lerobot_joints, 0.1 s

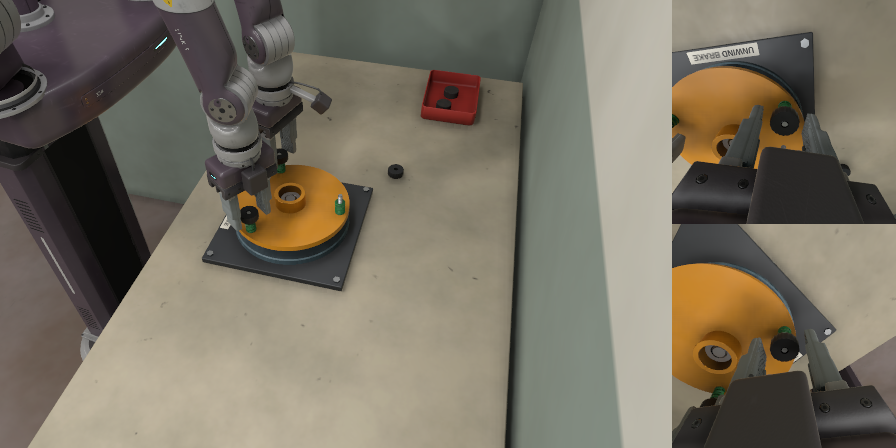R joints -13 29 37 98 0 16 41, 398 -114 100, 0 0 -100, -48 -88 0, 46. L joints -25 29 39 95 0 18 -166, 381 41 100, 0 0 -100, 20 98 0, 47. Torso joints 830. Base. Camera 757 -649 737, -25 64 -73, 93 36 0
{"right_j1.pos": -12.6, "right_j2.pos": 29.2, "right_j3.pos": 36.7, "right_j4.pos": 98.0, "right_j5.pos": 0.4, "right_j6.pos": 16.1, "right_j7.pos": 40.8, "right_grip.pos": 49, "left_j1.pos": -24.9, "left_j2.pos": 28.6, "left_j3.pos": 38.7, "left_j4.pos": 94.9, "left_j5.pos": -0.3, "left_j6.pos": 17.8, "left_j7.pos": -166.5, "left_grip.pos": 50, "t1.pos": 829.8, "forward.pos": 0.0, "left.pos": 0.0, "turn_left.pos": 0.0}

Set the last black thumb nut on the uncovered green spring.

{"right_j1.pos": -12.7, "right_j2.pos": 26.4, "right_j3.pos": 35.9, "right_j4.pos": 99.7, "right_j5.pos": -0.1, "right_j6.pos": 18.0, "right_j7.pos": 41.3, "right_grip.pos": 49, "left_j1.pos": -25.0, "left_j2.pos": 25.9, "left_j3.pos": 37.9, "left_j4.pos": 96.5, "left_j5.pos": -0.3, "left_j6.pos": 19.7, "left_j7.pos": -166.4, "left_grip.pos": 50, "t1.pos": 830.0, "forward.pos": 0.0, "left.pos": 0.0, "turn_left.pos": 0.0}
